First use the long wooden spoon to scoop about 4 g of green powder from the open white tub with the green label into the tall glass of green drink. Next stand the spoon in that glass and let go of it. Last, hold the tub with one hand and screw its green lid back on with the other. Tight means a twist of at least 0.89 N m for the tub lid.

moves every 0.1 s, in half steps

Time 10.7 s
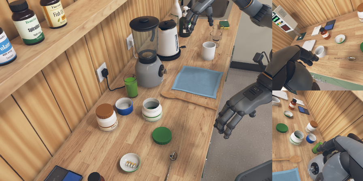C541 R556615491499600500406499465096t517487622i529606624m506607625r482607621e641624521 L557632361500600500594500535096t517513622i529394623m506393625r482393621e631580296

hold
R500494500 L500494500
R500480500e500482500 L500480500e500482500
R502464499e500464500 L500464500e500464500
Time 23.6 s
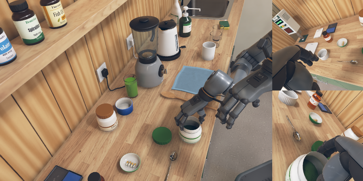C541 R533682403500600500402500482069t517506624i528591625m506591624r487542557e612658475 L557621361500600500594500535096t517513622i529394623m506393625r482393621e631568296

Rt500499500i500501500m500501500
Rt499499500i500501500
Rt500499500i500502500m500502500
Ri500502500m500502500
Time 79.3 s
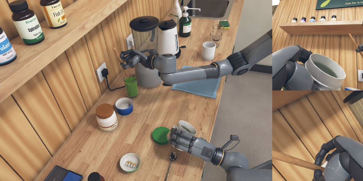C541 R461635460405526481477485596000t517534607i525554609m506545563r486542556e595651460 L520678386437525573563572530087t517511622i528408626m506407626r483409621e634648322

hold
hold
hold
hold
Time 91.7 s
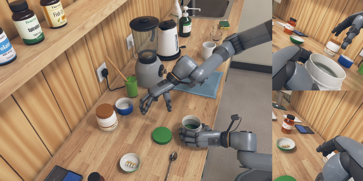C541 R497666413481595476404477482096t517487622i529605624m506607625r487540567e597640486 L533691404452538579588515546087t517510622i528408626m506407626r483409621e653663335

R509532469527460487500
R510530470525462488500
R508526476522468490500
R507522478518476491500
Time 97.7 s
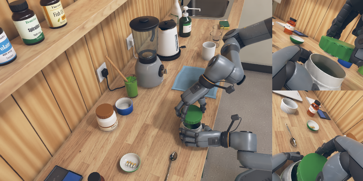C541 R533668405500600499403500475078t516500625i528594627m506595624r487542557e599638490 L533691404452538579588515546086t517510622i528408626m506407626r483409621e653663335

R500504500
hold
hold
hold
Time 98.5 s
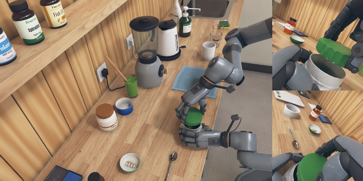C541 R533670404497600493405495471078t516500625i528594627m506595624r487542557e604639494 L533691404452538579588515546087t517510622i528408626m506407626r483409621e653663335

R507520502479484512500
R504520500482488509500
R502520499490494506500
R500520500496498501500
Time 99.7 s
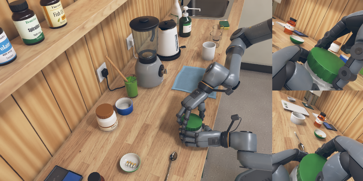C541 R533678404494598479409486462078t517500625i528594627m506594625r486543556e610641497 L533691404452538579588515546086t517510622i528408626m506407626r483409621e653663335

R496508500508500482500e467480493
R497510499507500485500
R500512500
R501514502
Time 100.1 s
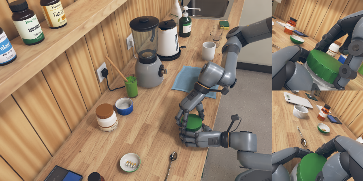C541 R533679403504599483408497462079t517499625i528594627m506593625r486543556e605638496 L533691403452538579588515546086t517510622i528407626m506407626r483408621e653663335

hold
hold
R498512501
hold
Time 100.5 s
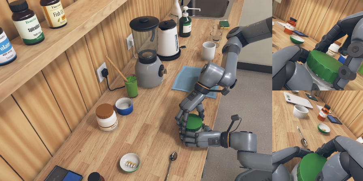C541 R533679403503599483408496461078t517499625i528594627m506593625r486543556e605638496 L533692403452538579588515546086t517510622i528407626m506407626r483408621e653663335

Rt501538498i500485501m500476497
R498510501501502497500
R501510502500514500500
R501510502499530503500i500487501
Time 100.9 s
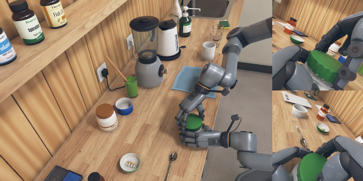C541 R533679403502599483406496465078t516498624i528593627m506593625r486543556e606639495 L533691403452538579588515546087t517510622i528407626m506407626r483408621e653663335

R501510502501550502500
R501508502500564500500
R502508499499570498500
R502508499501570497500e494542434
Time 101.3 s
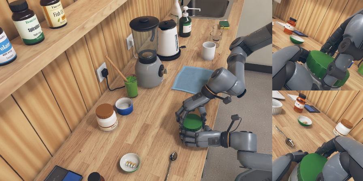C541 R533680403494598483400495507078t516499624i528593627m506593624r486543556e608649486 L533691404452538579588515546087t516510622i528408626m506407626r483408621e653663335

R502508499502572499500e488536430
R501508497500570500500 L497502499
R501506497500556500500
R502506499500540500500t502529501i500490502m500481499
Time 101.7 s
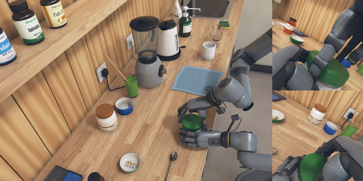C541 R533680404487598488415495552078t515499624i528593627m506594625r486543556e606656472 L533691404452538579588515546087t516510622i528408626m506407626r483408621e653663335

R502506499499524498500t501509501i500497500m500493500
Rt500499500i500499500m500499500
Rt500498500i500499500m500501500
Rt500499500i500501500m500501500
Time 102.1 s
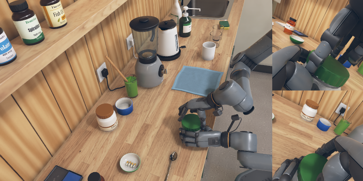C541 R533680404486598489421495561083t515496624i528595627m506595625r486543556e605657468 L533691404452538579588515546087t516510622i528408626m506407626r483408621e653663335

Rt500499500m500502500
Rt501495499i500504499m500507500r500499502
Rt502491498i501507498m500512500r500499505
Rt502488497i501509497m500509500r500499505
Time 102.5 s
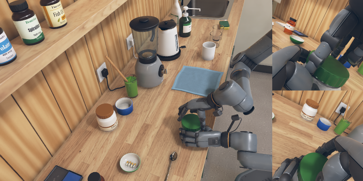C541 R533680404486598489421495561089t516496624i528600626m506603625r487542558e606657468 L533691403452538579588515546087t517510622i528408626m506407626r483408621e653663335

R501504497500500500500t501487496m500504500r500499505
Rt501486496i500503499r500499505
R503502497t501487496m500499500r500499505
Rt500486495i500501500
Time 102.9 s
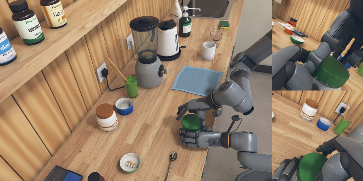C541 R533680404486598490421495561096t518492624i529605624m506607625r487541565e606657468 L533691403452538579588515546087t517510622i528408626m506407626r483408621e653663334

Rt499485495
Rt499485494 L497502503
Rt498484494
Rt497484493
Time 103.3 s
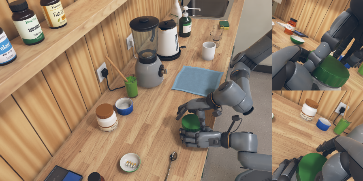C541 R533680404486598490421495561096t519491623i529605624m506606625r487541566e606657468 L533691403452538579587515546087t517510622i528408626m506407626r483408621e653663335

Rt497484493
Rt497483493
Rt496483492
hold
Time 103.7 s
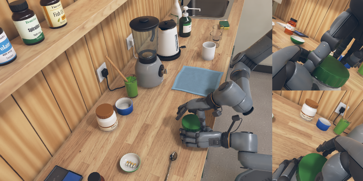C541 R533680404486598490421495561096t519490623i529605624m506606625r487541566e605657468 L533691403452538579587515546087t517510622i528408626m506407626r483408621e653663335

Rt496483492
Rt496482492
Rt495482491
hold
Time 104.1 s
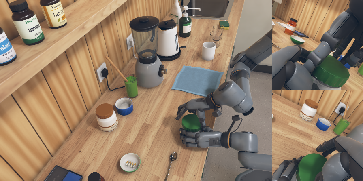C541 R533680404485598490421495561096t518489623i529605624m506606625r487541566e605657468 L533691403451538579587515546087t517510622i528408626m506407626r483408621e654664335

Rt495481491
hold
hold
Rt495481490
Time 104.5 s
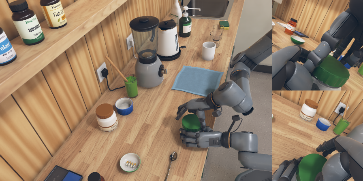C541 R533680404485598490421495562096t518489622i529605624m506606625r487541566e605657468 L534691403451538579587515546087t517510622i528408626m506407626r483408621e654664335

Rt494481491
hold
hold
hold
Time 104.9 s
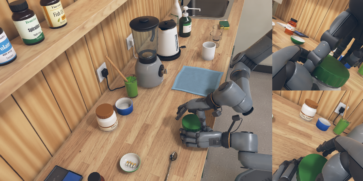C541 R533680404485598490421495562096t517488622i529605624m506606625r487541566e605657468 L534691403451538579587515547087t517510622i528408626m506407626r483408621e654664335

hold
hold
hold
R507502495499494498500t494482491
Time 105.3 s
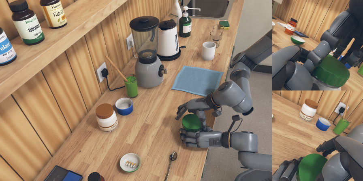C541 R533680404485598490421495562096t517488622i529605624m506606625r487541566e605657468 L534691403451538579587515547087t517510622i528408626m506407626r483408621e654664335

R505502496503478497500
R505504496507456495500t494483491
R506504498510432494500e497470565
R506506500514414491500t491482491
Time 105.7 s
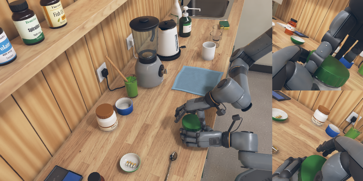C541 R532680403489599491407494537096t522490623i529605624m506606625r487541566e604653475 L534692403451538578587516547087t517511622i528408626m506407626r483409621e654664336

R507508502515406490500
R508510503516408492500t485479490e491444572
R503506501510422494500t492491495 Lt500457503i498523499r500506500
R497498499507442495500t503511505i499494501m500498500
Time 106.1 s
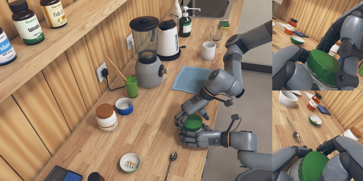C541 R533681403499600498403499475096t511476617i529605624m506606625r487541566e602643489 L533691404451538578587515547087t517511622i528408626m506407626r483409621e654664336

R499498498504468499500t505515507i499492501m500496500
Rt505514506m500496500
R500500500500498500500t502508503i499494500m500495500
Rt501503501i499494500m500495500
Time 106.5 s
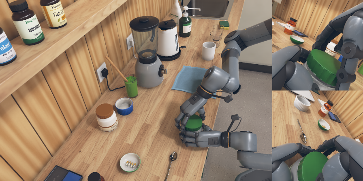C541 R533680403499600500408500462094t516490623i528599624m506602625r487541566e601640491 L533691403452538579587515546087t517510622i528408625m506407626r483409621e653664336

Rt500503501i499493501m500495500
Ri499493501m500495500
Ri499493501m500495500
Rt500501500m500495500
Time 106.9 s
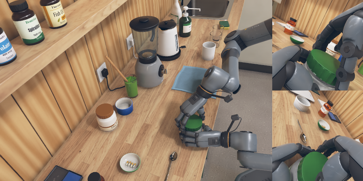C541 R533680403499600500408499462088t516491623i528596624m506595625r487541566e601640491 L533691403452538579587515546087t517510622i528408625m506407626r483409621e653664336

Rm500495500
Rm500495500
Ri499493500m500501500
hold
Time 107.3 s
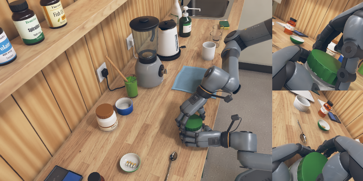C541 R533680403499600500408499462086t516491623i528595624m506592625r487541566e601640491 L533691403452538579587515546087t517510622i528408625m506407626r483409621e653664335

Rt501512503i500495501m500496500
Rt501528504i499488502m500487499r500500498
Rt502543500i498480501m500480497r500500497
R500504500500502500500t501544498i498477500m500477496
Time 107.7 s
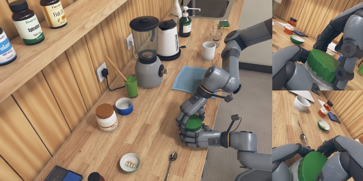C541 R533680403499600500408499462079t517498625i528593625m506593625r487541565e601640491 L533691403452538579587515546087t517510622i528407625m506407626r483409621e653664335

R500506500501514497500t501541498m500475496r500500497
R500504500501530497500i498478500m500474496r500500497
R498506501502548499500t503538499
R498504501502564499500r500500497
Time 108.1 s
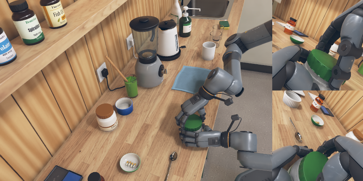C541 R533680403499600500402499482077t516499624i528592625m506594625r487541561e602644487 L533691403452538579588515546087t517510622i528407625m506407626r483409621e653664335

R496502501502572499500
R497502499500572500500e488530434
R497502499501570502500r500501498
R498500501502568499500
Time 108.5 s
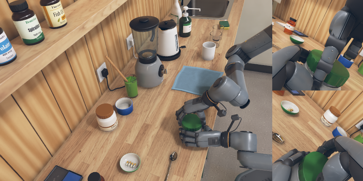C541 R533681403499600500406499534077t516498624i528591625m506593625r487541559e600651473 L533691404452538579588515546087t517510622i528407625m506407626r483409621e653664335

R500500500502556499500
R500500500500540500500t502530501i499485500m500481498
R500500500500522500500t501510501i500495500m500493500
Rt500499500i500501500m500501500r500500501
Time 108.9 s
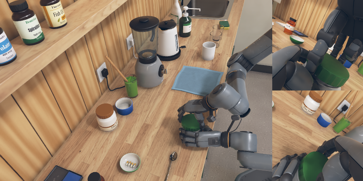C541 R533681403500600500422500562078t516498624i528592625m506594625r487542558e599654463 L533691403452538579588515546087t517510622i528408625m506407626r483409621e653664335

Rt500499500i500501500m500501500
Rt499499500i500501500m500501500
Rt499498500i500501500m500501500
Rt500494499i501506501m500507500r500499501
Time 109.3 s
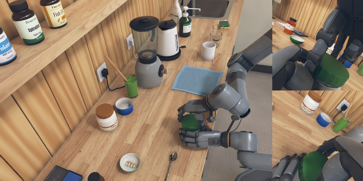C541 R533681403500600500422500562083t516496624i528595625m506597625r487542559e599654463 L533691404452538579588515546087t517510622i528407625m506407626r483409621e653664335

Rt500491498i501511499m500512500r500499504
R500502500t500488496r500499505
Rt500487496m500504500r500499506
Rt500486496r500500504
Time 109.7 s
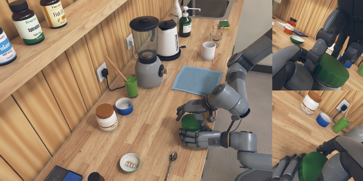C541 R533681404500600500422500562096t517493624i529605624m506608625r487540564e599654463 L533691403452538579588515546087t517510622i528407625m506407626r483409621e653664335

Rt500486495
Rt499486495m500499500r500500501
Rt499486494r500500501
Rt498485494
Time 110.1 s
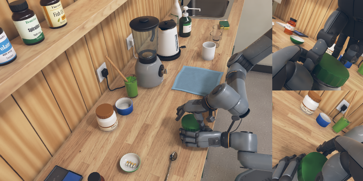C541 R532681404499600500422499562096t519491623i529605624m506607625r487540566e599654463 L533691403452538579587515546087t517510622i528407625m506407626r483409621e653664335

Rt498485493
R503500497499496498500t497484493
R503502497499480498500
R503502497499458498500t496484493e503486546
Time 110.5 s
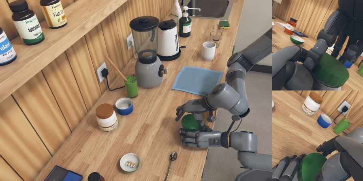C541 R532681404499600500419499558096t520490623i529605624m506606625r487540567e599653464 L533692403452538579587515546087t517510622i528407625m506407626r483409621e654664335

R506502498499432498500t494483493
R506504500501412497500
R510508503501404497500t489482491
R510508503501406497500t487480491e513454589
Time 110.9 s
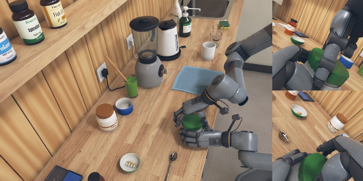C541 R533681403500600501400500504096t517479619i529606624m506606625r487540567e601648481 L533692403451538578587516547087t517510622i528407625m506407626r483409621e654664336

R500500500498422501500t498501500
R500498500497444499500t503514506i500498501m500498500
R500500500499468498500t504516507i500495501m500496500
hold
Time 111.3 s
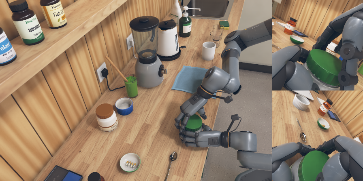C541 R533681403500600500407500462096t515485621i529604624m506605625r487540567e601640491 L533691404452538579587515546087t517510622i528407625m506407626r483409621e653664336

Rt501510503i499494501m500496500
Ri499493500m500496499
R500500500t501500500m500496500
Ri499493501m500495500
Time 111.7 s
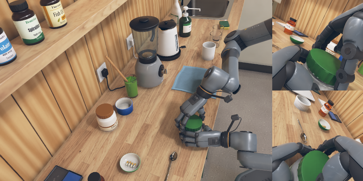C541 R533681403500600500408500461091t516493623i528600624m506599624r487540567e601640491 L533691403452538579588515546087t517510622i528407625m506407626r483409621e653664336

R500500500500500500500i499492501m500495500
Ri499491501m500495500
Ri499492501m500495500
Ri499492501m500495500
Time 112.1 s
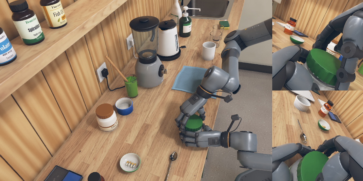C541 R533680403499600500408500462089t517490623i528597624m506594625r487540567e601640491 L533691404452538579587515546087t517510622i528408625m506407626r483409621e653664335

Rm500495500
Rm500501500
Rm500501500
hold
